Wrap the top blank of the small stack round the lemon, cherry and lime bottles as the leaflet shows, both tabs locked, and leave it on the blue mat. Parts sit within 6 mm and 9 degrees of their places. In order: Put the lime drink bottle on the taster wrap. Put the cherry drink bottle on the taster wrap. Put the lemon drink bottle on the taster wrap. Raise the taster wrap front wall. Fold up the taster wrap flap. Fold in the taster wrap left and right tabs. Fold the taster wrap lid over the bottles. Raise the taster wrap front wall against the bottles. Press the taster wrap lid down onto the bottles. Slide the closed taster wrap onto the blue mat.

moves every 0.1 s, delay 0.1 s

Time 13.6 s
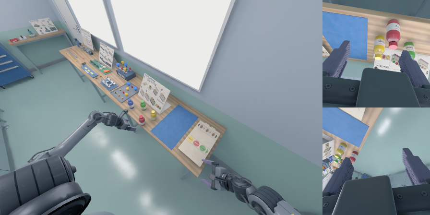C552 R558682276462582543485540410094e602576191 L437692356533589532430500572094e372630272 E543552

hold
E490506
E465521
E434540
E412553
E409555
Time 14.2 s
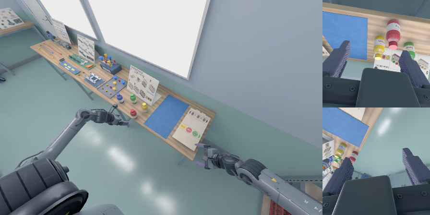C558 R549680288455582535501540408094e607574212 L416690345527589538419500558094e367628251 E533558

E427545
E456527
hold
hold
hold
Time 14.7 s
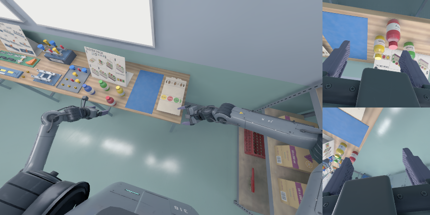C569 R530677304446582520529540413094e609571250 L386687318514589544405500531094e367625214 E516569

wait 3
B501501500
B507507499
B516516498
B525525496
B532532495
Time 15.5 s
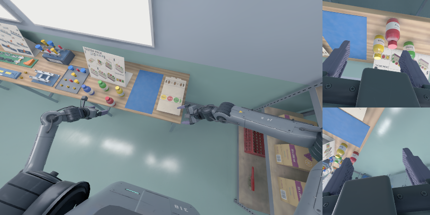C569 R530677304446582520529540413094e608571250 L386687318514589544405500530094e367625213 E515569

B538537494
B542541494
B544543494
B543542494
B540540494
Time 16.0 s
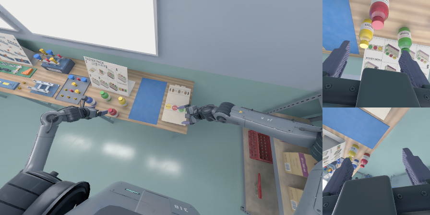C569 R530677305446582520529540413094e609571250 L386687318514588544405500530094e367625213 E515569

B536535494
B530529495
B522522497
B513513498
hold
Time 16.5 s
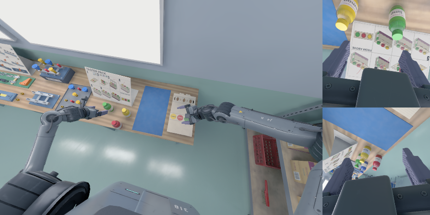C569 R530677305446582520529540413094e609571250 L385687318514588544405500530094e367625213 E515569

hold
hold
hold
hold
hold
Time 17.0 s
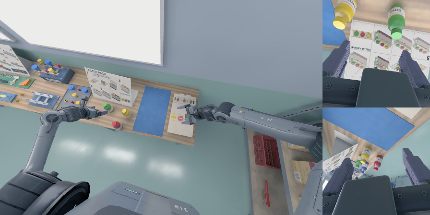C569 R530677305446582520529540413094e609571250 L385687318514589544405500530094e367625213 E515569

R503502497494517499500 L497502503496482497481
R506504494488535498500 L494504505493464494500
R508505492486541498500e507515491 L494505506492458493500e515517519
R508505491486541498500e503515495 L494505505491458493500e514515525
R507505491486540498500 L494504506492458492500e499500529
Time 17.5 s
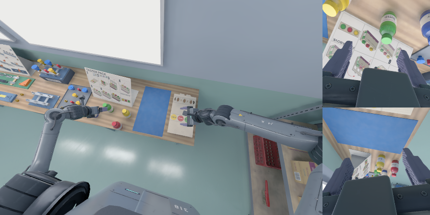C569 R532679302458587528491526404094e611574247 L383688320502592540401509486079e371630218 E515569

R506504492486540499500 L495503506494458492500e485485530
R506504491486541500500 L494503505495458492500e481480529
R507504490487540502500 L495503505497458491500e483479526
R506504490489540504500 L496503506500458490500e484479521
R505503490490541505500 L496503506502458490500e486480516
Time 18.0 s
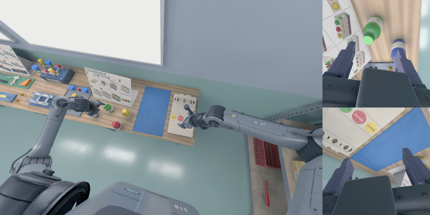C569 R535681298479594528429505430094e608579249 L381691323491596527438516423075e366624233 E515569

R505503490490541507500 L495502507504458490500e494491508
R505502491492541509500 L496501508506459490500
R505502490494541510500 L497502507507459489500
R504502491495541511500 L497502507508458490500
R503502492496540512500 L496502508508458490500
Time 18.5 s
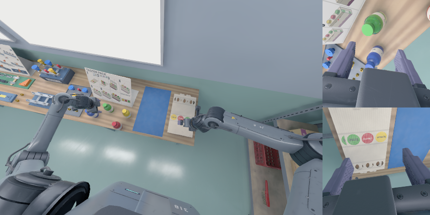C569 R539682292486596524402483510094e610585246 L378692327489596527524529407075e365623237 E515569

R504502492496541512500 L496503508508459489500
R504502492496541512500e508509485 L496505507508459489500e523522496
R503502492496541512500e507508486 L496505508508459489500
R504503492495541513500e507509485 L496505507507459488500
R504504492495540513500 L495505507507460488500
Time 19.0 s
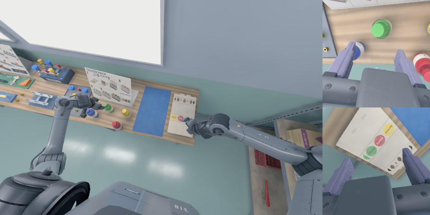C569 R541683287484595528445468577094e615591237 L376694331486594531588526460075e377634234 E515569

R504504492495540513500 L496507508507462488500
R503504491494540513500 L497508507507464489500
R504505492494541513500 L496511508506468491500
R504505492494541514500 L495514508505475493500
R503505491494540514500e505507484 L495519509504485496500
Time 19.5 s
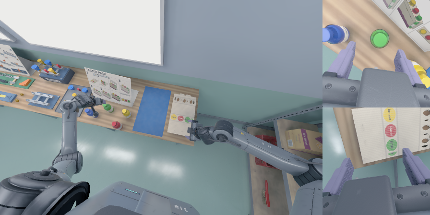C569 R543685283484594531516472595094e618597228 L374697335485594532596507526075e390642235 E515569

R504506491494539514500e503505486 L496523508502494498500
R504506492494540514500e504506485 L496515505
R504505492495537513500e503506485
R502503495497522508500 L500500500
R501501499499507503500
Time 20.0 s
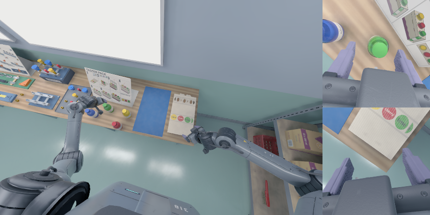C569 R545689278483593534587497550094e620601219 L372706339484593533589500545075e389642236 E515569

L500500501
hold
L501501499500500500491
L507507497500501500500
L512515495500502500500
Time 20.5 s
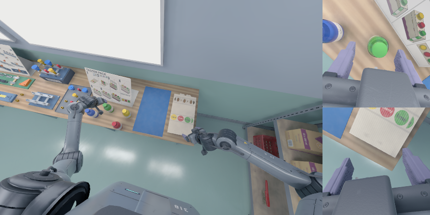C569 R545689278483593534590500544094e621601218 L372707339484593533590500544075e389642236 E515569

L509518498
L502517503500501500500
L498517506
L498516506
L498510503
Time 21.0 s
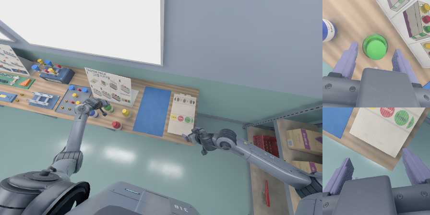C569 R545689278483593534590500544094e621601218 L375717339485593533591500543066e389642236 E515569

hold
hold
L501499500500500500460
L501500500500500500460
L500500500500500500460
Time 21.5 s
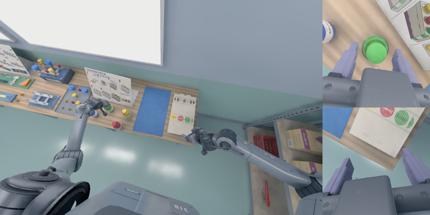C569 R545689278483593534590500545094e621601218 L374718340485593533590500543066e389641238 E515569

hold
L500500500500500500460
L500500500500500500462
L501497500
L508482502500502500500
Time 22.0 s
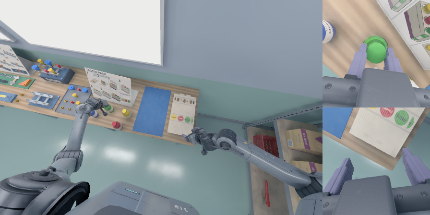C569 R545689278483593534590500545094e621601218 L374718340484593533590500543035e389641238 E515569

L517466504500504500500
L529466507500506500500
L541473508500509500500
L548481510501510500500
L550487510501511500500
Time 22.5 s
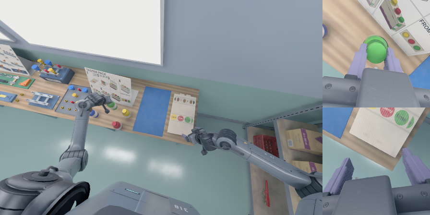C569 R545689278483593534590500545094e621601218 L387705342488593534594500533035e394644238 E515569

L551493510500511500500e511503511
L552497510500511500500e510501512
L552498509500512499500e511501511
L552499505500512499500e512502510
L551500500500511500500
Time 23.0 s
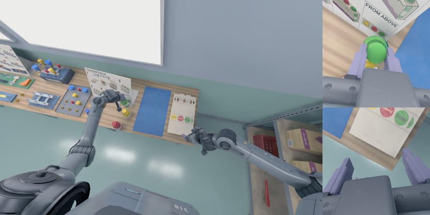C569 R545689278483593534590500544094e621601218 L419702347496593536599500510035e400645243 E515569

L551500495500511500500
R500499500 L551499491500512500500
L551499489500512500500
L551500488500511499500
L551500487500511499500
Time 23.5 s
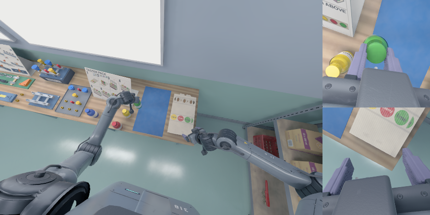C569 R545689277483593534590500544094e621601218 L448702343504593536599500488035e407647246 E515569

L551499487500512500500
L551499487501512500500
L551500487501511499500
L551500487500511500500
L551499487500511500500
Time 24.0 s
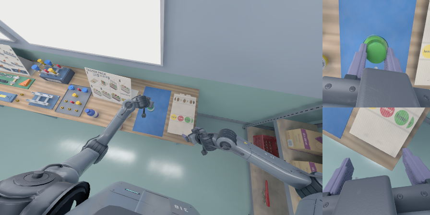C569 R545689277483593534590500544094e621601218 L473702336511593535595500468035e413648248 E515569

L551499487500512499500
L550499486500512499500e520498514
L550499487500511500500
L551499487500511500500
L551500486500512500500
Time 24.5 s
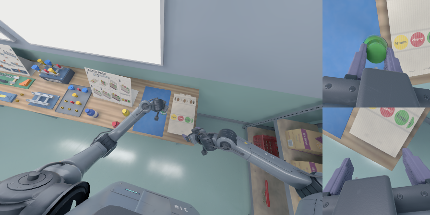C569 R545689278483593534590500544094e621601218 L505702328519593531584500446035e424646255 E515569

L550499486500512500500
L550499487500511500500
L550500487500511499500
L548502487500511499500
L544504488500510500500
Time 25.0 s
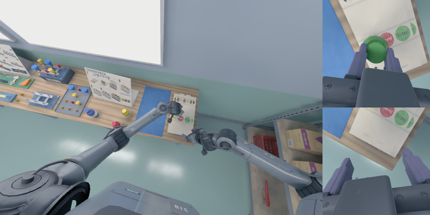C569 R545689277483593534590500544094e621601218 L533703320526593526570500429035e441643262 E515569

L542506489500509500500
L540509489500509500500
L536510490500508500500
L521505494500505500500
L506500498
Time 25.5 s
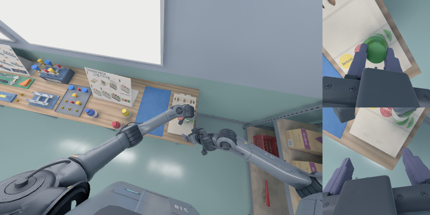C569 R545689277483593534590500544094e621601218 L555708314529593521558500418035e460635266 E515569

hold
L499500500
hold
hold
L503503499
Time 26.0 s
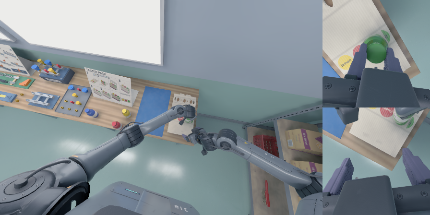C569 R545689277483593534590500545094e621601218 L555708314529593521557500418035e461634266 E515569

L506506497
L506506498500500499500
L504507499500500499518
hold
hold
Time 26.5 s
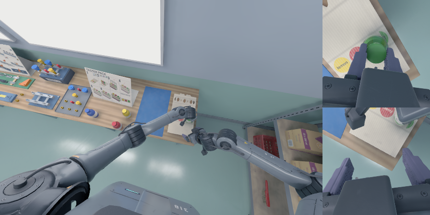C569 R545689277483593534590500545094e621601218 L557711313530593521557500418035e464633265 E515569

hold
hold
L499501500
L499498500
L499483500
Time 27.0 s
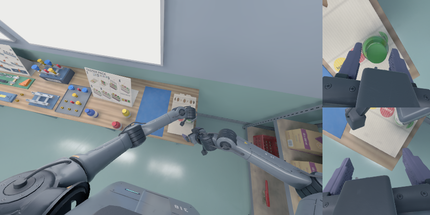C569 R545689277483593534590500545094e621601218 L557711313530593521557500418053e464633265 E515569

L496469499500499500513
L481475498499495500500e477512496
L463489496499490501500
L451497495499487501500
L448500494499487500500
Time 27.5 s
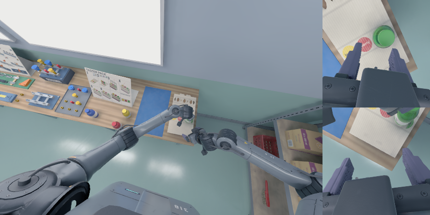C569 R545689278483593534590500545094e621601218 L546701312528593523566500425054e454639263 E515569

L447502494500486500500
L447502494500486501500
L447502494499486501500
L447501495499486501500
L447501494499486501500
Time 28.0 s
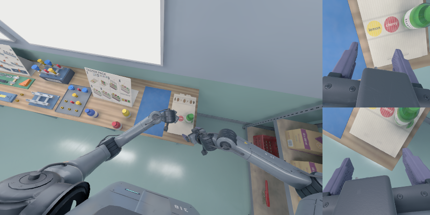C569 R545689277483593534590500545094e621601218 L516701309520594529583499445066e430648251 E515569

L447501494499486500500
L447501494500486500500
L447501494500486501500
L447501495499486501500
L448501495499486500500e471495476
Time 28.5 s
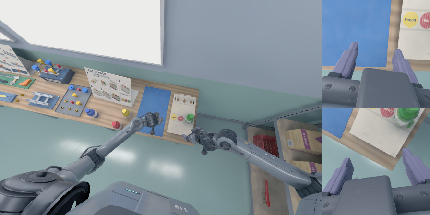C569 R545689278483593534590500545094e621601218 L487701306511594532595499469066e410649237 E515569

L448501494500486500500e471493477
L447500494500486501500e475492473
L448501493499486501500e480492470
L448501494499486501500
L447501495500486501500
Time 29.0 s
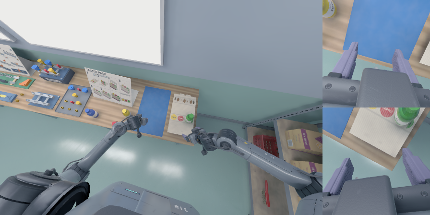C569 R545689277483593534590500545094e621601218 L457702303502595533600499496066e396646221 E515569

L447501494500486500500
L447500494499487500500
L448500493499487501500
L449501493500486501500
L450502494500487501500e506497481
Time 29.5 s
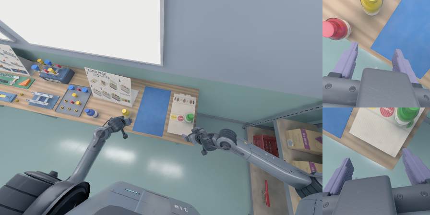C569 R545689277483593534590500545094e621601218 L427702299493595531598499522066e396643202 E515569

L455507495500491501500e505498487
L461511496500494500500e500496491
L466515496
L471516497500499501500
L482511498
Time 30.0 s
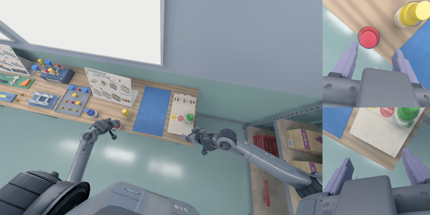C569 R545689277483593534590500545094e621601218 L405708296489595530594500535066e397641195 E515569

hold
hold
hold
L499508502
L499517504
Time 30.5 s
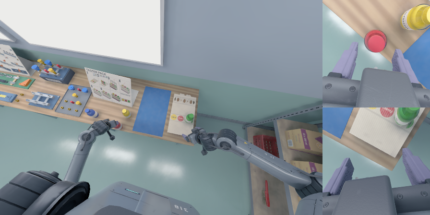C569 R545689277483593534590500545094e621601218 L402710296489595530594500535066e394639195 E515569

L498520505
L498518505
L499511503
hold
hold
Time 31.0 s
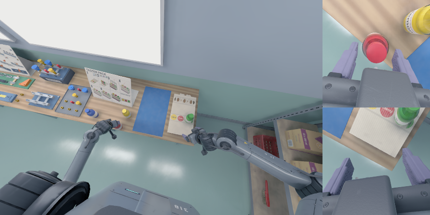C569 R545689277483593534590500545094e621601218 L401718298489595530594500535066e391639199 E515569

L500500500500500500460
L500500500500500500460
L500500500500500500460
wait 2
L500500500500500500460
L500500500500500500460
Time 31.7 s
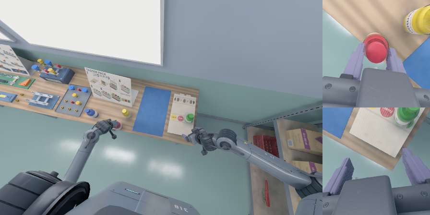C569 R545689277483593534590500545094e621601218 L401718298489595530594500535036e391639199 E515569

L500500500500500500490
L502497500500500500490
L509482501500502500490
L518466503500504499500
L530466506500508499500
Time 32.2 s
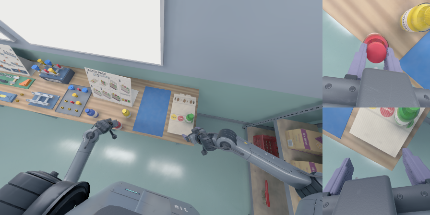C569 R545689277483593534590500545094e621601218 L404713298489595530594500533035e392640198 E515569

L542473508500511500500
L548481508501512500500
L550488508501513500500
L550494508500513500500e496505523
L552497509500513500500e497505527
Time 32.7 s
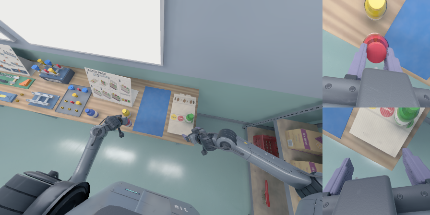C569 R545689277483593534590500544094e621601218 L428702302496595531599500511035e399644202 E515569

L552499508500514500500e500506528
L554500507500514499500
L553500508500514499500
L553499508500514500500
L552499507500513500500
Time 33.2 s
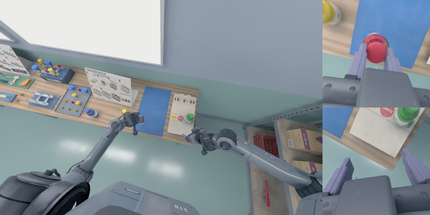C569 R545689277483593534590500544094e621601218 L458702307504595531599500485035e400647219 E515569

L552499507500513499500
L553499507500514499500
L553499507500514500500
L552499507500514500500
L552499507500513499500
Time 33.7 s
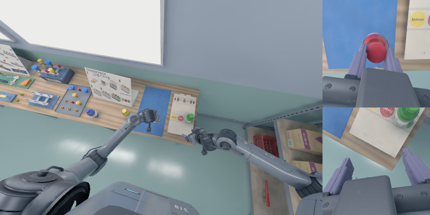C569 R545689277483593534590500544094e621601218 L488702311512595529591501460035e413650235 E515569

L552499507500513499500
L552499507500514500500
L551500507501513500500
L549502507501513499500
L546505506500512499500e531488526
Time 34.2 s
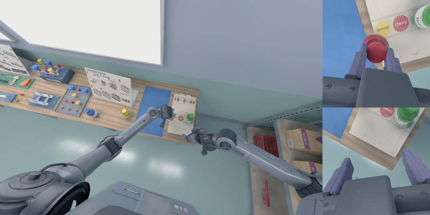C569 R545689277483593534590500544094e621601218 L517703314519595525578501437035e431648251 E515569

L544507505500511500500
L541508505500511500500
L537509505500510499500
L521506503
L506501501500501500500
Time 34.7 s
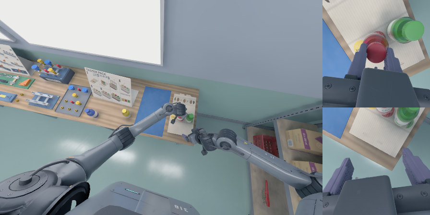C569 R545689277483593534590500544094e621601218 L539707317524595521564500423035e449640263 E515569

hold
hold
hold
hold
L503504498
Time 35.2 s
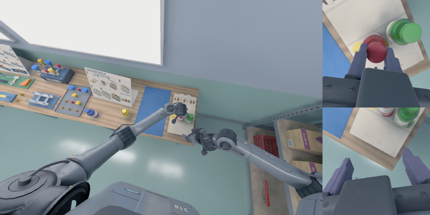C569 R545689277483593534590500545094e621601218 L539708317524595520564500423035e450640264 E515569

L505507497
L505507497
L503507498500500500518
hold
hold
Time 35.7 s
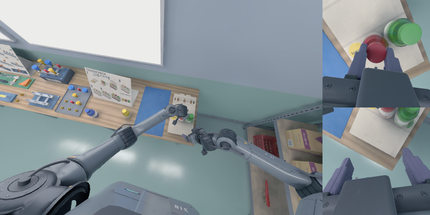C569 R545689277483593534590500544094e621601218 L541711316524595520564500423035e452639264 E515569

hold
hold
hold
L500498500
L499483500
